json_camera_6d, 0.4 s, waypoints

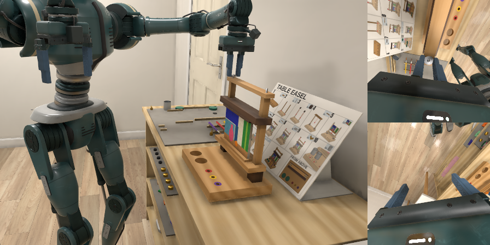R -281 -117 701, -4 94 33, 50 -27 82, 110. L 172 -170 989, -4 94 33, -96 5 -26, 21. Base. Camera 483, 4 -94 -33
{"right": {"position": [-0.281, -0.117, 0.701], "rotation": [-0.863, -0.195, 0.466, 0.504, -0.267, 0.821], "gripper": 0.110}, "left": {"position": [0.172, -0.170, 0.989], "rotation": [0.262, 0.326, -0.908, -0.964, 0.046, -0.261], "gripper": 0.021}, "base": [0.000, 0.000, 0.000]}

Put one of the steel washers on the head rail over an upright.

{"right": {"position": [-0.280, -0.117, 0.701], "rotation": [-0.863, -0.195, 0.466, 0.504, -0.267, 0.821], "gripper": 0.110}, "left": {"position": [0.171, -0.166, 0.990], "rotation": [0.262, 0.330, -0.907, -0.964, 0.054, -0.259], "gripper": 0.000}, "base": [-0.001, 0.000, 0.000]}
